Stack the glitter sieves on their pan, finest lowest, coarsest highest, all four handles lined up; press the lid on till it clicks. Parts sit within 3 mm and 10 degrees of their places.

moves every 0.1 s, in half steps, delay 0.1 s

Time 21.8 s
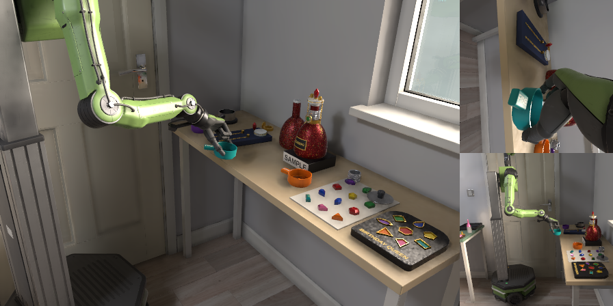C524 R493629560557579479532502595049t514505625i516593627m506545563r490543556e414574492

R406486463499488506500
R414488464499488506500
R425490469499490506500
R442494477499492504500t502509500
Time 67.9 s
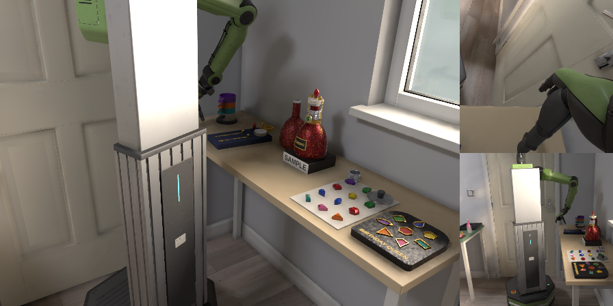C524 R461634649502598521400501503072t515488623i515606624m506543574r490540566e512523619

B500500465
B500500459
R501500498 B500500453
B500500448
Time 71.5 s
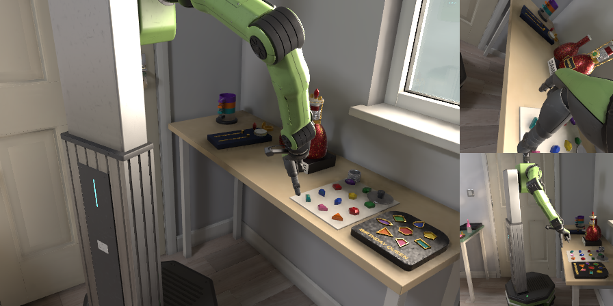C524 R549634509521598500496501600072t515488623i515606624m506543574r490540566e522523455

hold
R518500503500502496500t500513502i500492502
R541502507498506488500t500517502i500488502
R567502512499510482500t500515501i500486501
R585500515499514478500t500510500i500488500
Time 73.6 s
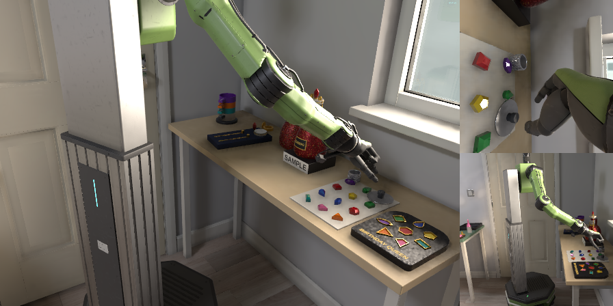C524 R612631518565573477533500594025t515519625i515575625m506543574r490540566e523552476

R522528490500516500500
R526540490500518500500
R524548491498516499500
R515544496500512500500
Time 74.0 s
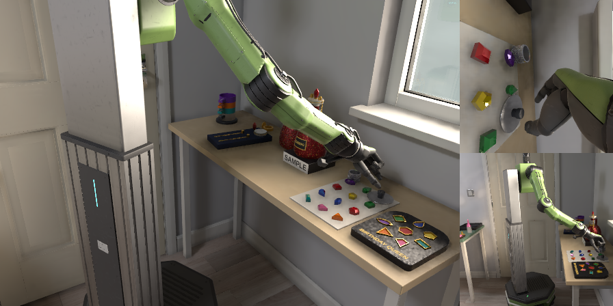C524 R616638515562573470543500590025t515519625i515575625m506543574r490540566e523559486

R507534499
R503518499500502500500
hold
hold
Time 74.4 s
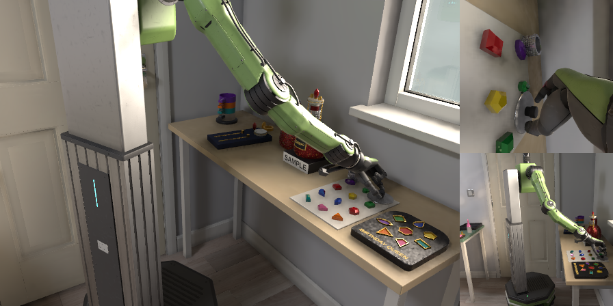C524 R617644515561573468547500588025t515519625i515575625m506543574r490540566e523562492

hold
hold
hold
R501498498
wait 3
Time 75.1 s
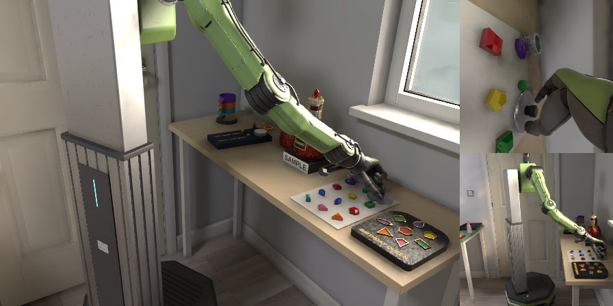C524 R617644515561572468547500588025t515519625i515575625m506543574r490540566e523562492

Rt500505500i500495500
hold
Rt500505500i500495500
Rt500505500i500495500
Rt500505500i500495500
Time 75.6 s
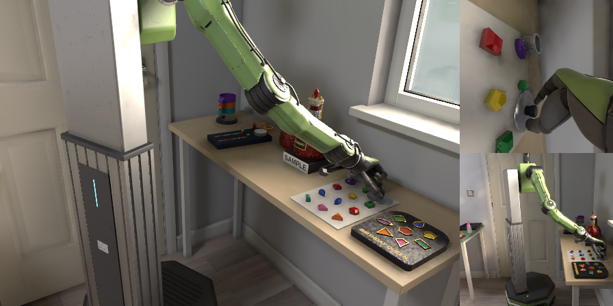C524 R617644515561572468547500588017t515524625i515569625m506543574r490540566e523562492

Rt500505500i500495500
Rt500505500i500495500
Rt500505500i500495500
Rt500505500i500495500
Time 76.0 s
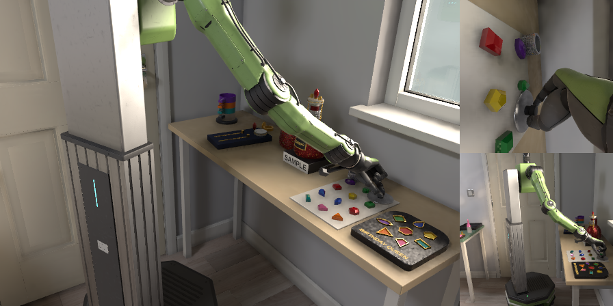C524 R617644515561572468547500588009t515530625i515564626m506543574r490540566e523562492

Rt500502499i500498499
Rt500506498i500494498m500500499r500500499
Rt501510497i502490497m500500497r500500497
Rt501512497i502489497
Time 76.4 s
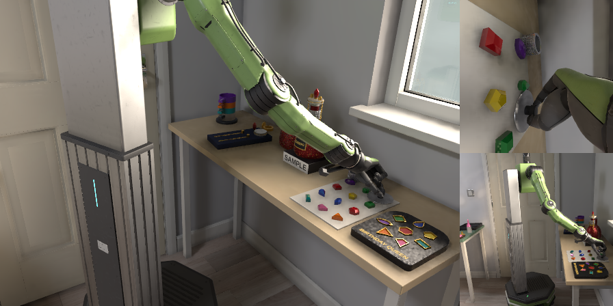C524 R617644515561572468547500588008t515531624i515563625m506544573r490540565e523562492

Rm500500497r500500497
Rt501512497i501489497m500500497r500500497
Rm500500497
Rm500500497r500500497
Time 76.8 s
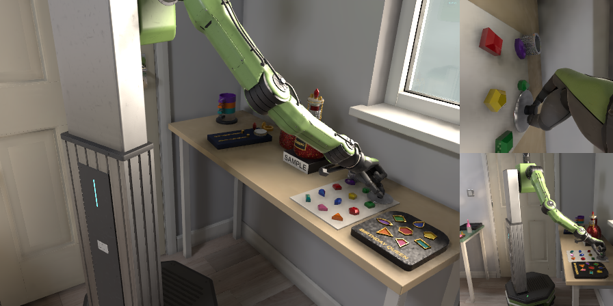C524 R617644515561572468547500588007t515531625i515562625m506544569r490540561e523562492

hold
R500488500m500500497r500501497
R500466500
R498440510497500501500
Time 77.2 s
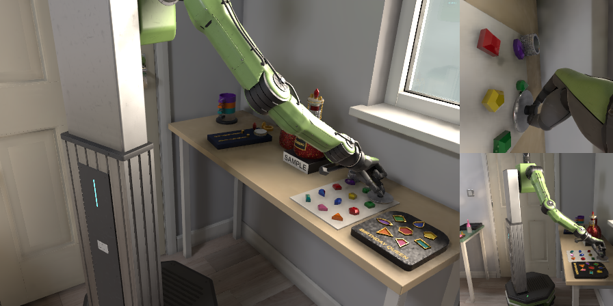C524 R618640515561573468547500588007t515531625i515562625m506544566r490541558e523560489

R493420527497504503500m500500497r500501498
R487410545497508503500
R482408556496510500500
R481408559494512498500m500501499r499501499
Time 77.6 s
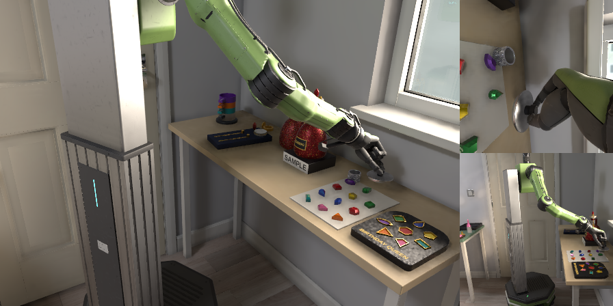C524 R615622523558572463551503586007t515531625i515562625m507544563r490542556e526551478

R478408560495514496500
R476412560495516496500
R476412560495516496500
R476410560496514494500
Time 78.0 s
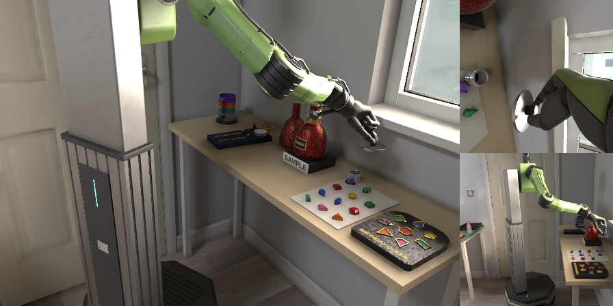C524 R610603535556569454560504580007t515531625i515562625m507545563r489543556e529548479

R475410557495512496500
R478414551497510497500
R480422546498510499500
R486436537498508499500
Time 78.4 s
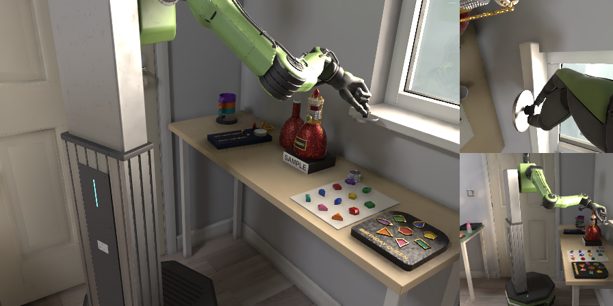C524 R605584546554567448567504574007t515531625i515562625m507545563r489543556e532551487

R491454526
R494472515
R498486506
hold
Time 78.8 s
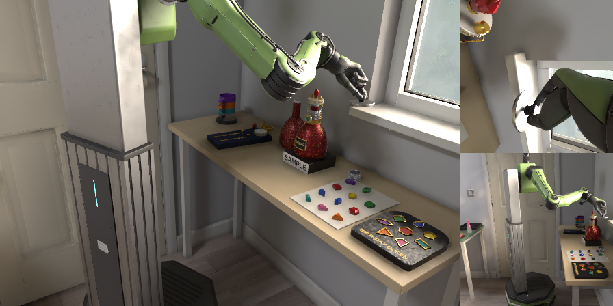C524 R604578550553566447568504573007t515531625i515562625m507545563r489543556e533552491

hold
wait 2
R498500499
R497502501
hold
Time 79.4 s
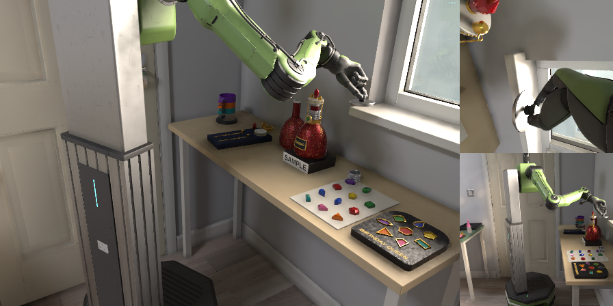C524 R604578550553566447568504573007t515531625i515562625m507545563r489543556e533552491

hold
hold
B500500502
B500500508
B500500519
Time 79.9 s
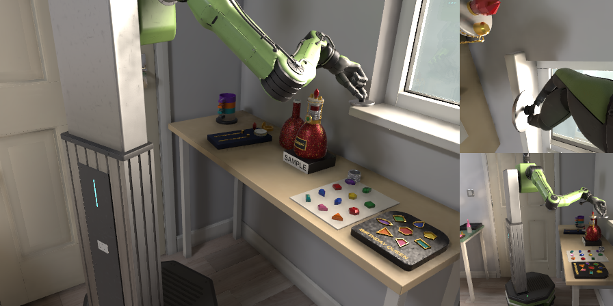C524 R604578551553566447568504574007t515531625i515562625m507545563r489543556e533552492

B500500530
B500500539
R500498504 B500500547
B500500555
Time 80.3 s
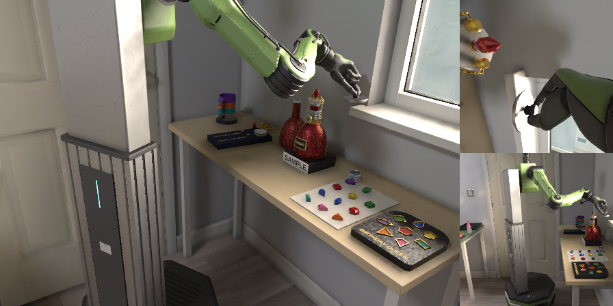C524 R601578567558566453560504580007t515531625i515562625m507545563r489543556e537553504

B500500563
B500500569
R498500503500500500500 B500500574
B500500577
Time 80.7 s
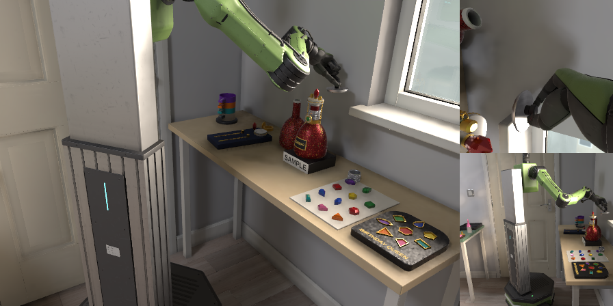C524 R591578600566567465544504590007t515531625i515562625m507545563r489543556e540553526

B500500580
B500500581
B500500581
B500500580
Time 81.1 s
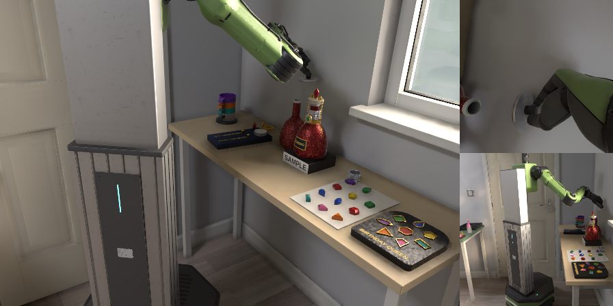C524 R570578636572567481521505598007t515531625i515562625m507545563r489543556e538553553

B500500578
B500500574
B500500569
R499498498t500511496i502488496 B500500563
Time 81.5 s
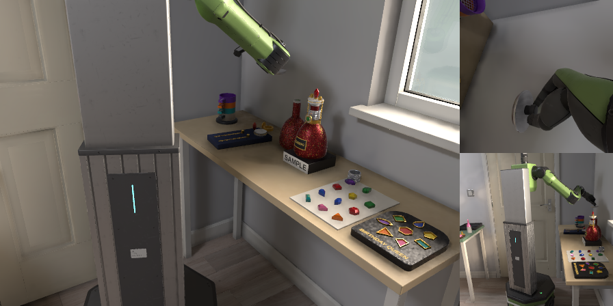C524 R542578665575567498499505600007t515531625i515562625m507545563r489543556e531553576

B500500556
B500500548
R501500498 B500500540
B500500530
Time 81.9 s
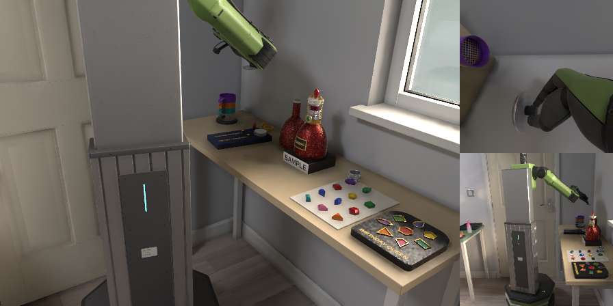C524 R519578682574567510483504598008t515531624i515562625m507545563r489543556e523553591

B500500520
B500500510
R502500498
hold
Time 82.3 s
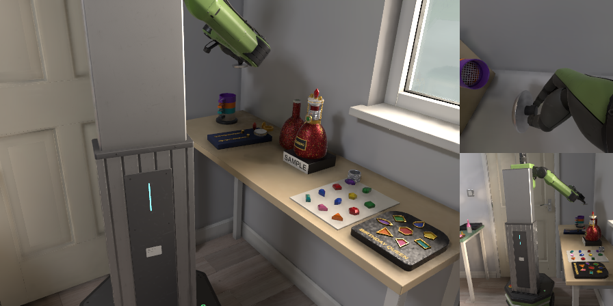C524 R511578686573566514477504597008t515531624i515562625m507545563r489543556e521552594

hold
R500500500
hold
hold
R498502500
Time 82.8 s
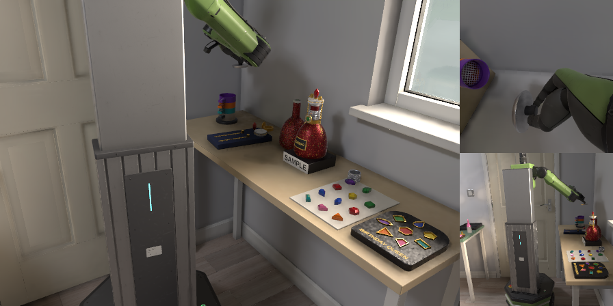C524 R512578686573566514478504597008t515531624i515561625m507545563r489543556e521552594

R493516503503496504500
R485532507504492509500
R476552513504486511500
R470566516504480511500
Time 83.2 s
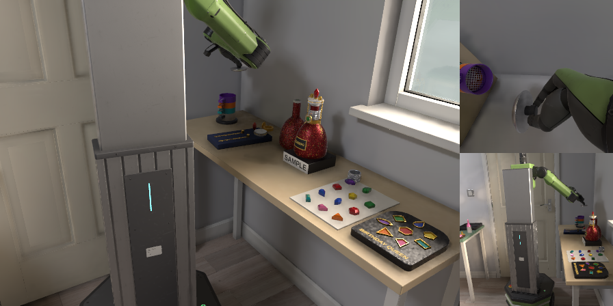C524 R509585687569570519472501596008t515531624i515561625m507545563r489543556e520555592

R466578517502474510500
R465580517501472506500
R468572514500476502500
R472560511500480500500
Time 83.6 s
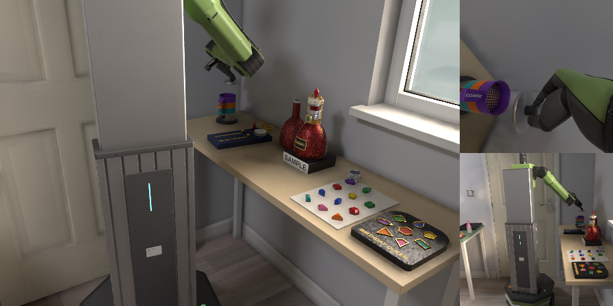C524 R502601692561573532455499589008t515531624i515561625m507545563r489543556e514562588

R479546508502484500500
R485532505502488500500
R492518501
hold
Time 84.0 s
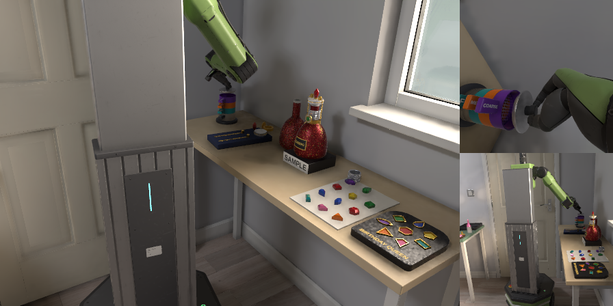C524 R499608693558572537447498585008t515531624i515561625m507545563r489543556e510565587

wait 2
Rt502512497i502489497
hold
R498498498
hold
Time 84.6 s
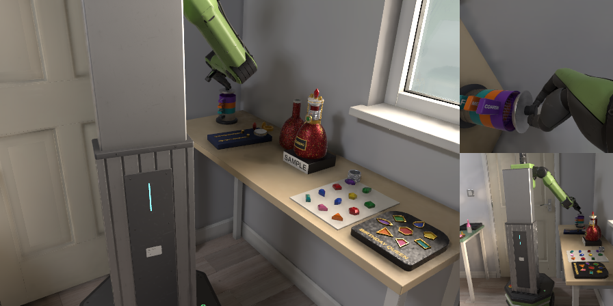C524 R499608693558572537447498585008t515531624i516562625m507545563r489543556e510565587

hold
hold
R502508500502496502500
R504514497504494501500
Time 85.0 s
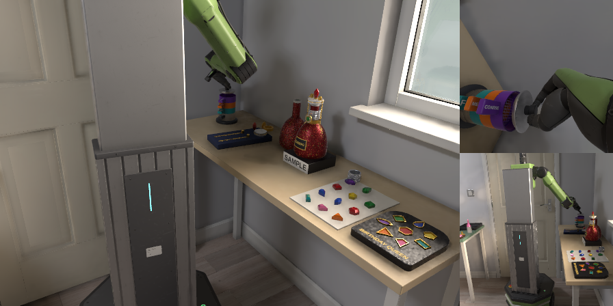C524 R498608693558572538447498585007t515531624i516562626m507545563r489543556e510565587

R504518497502494500500
R502516500502496500500
R498516498500496500500
R496512499500496500500
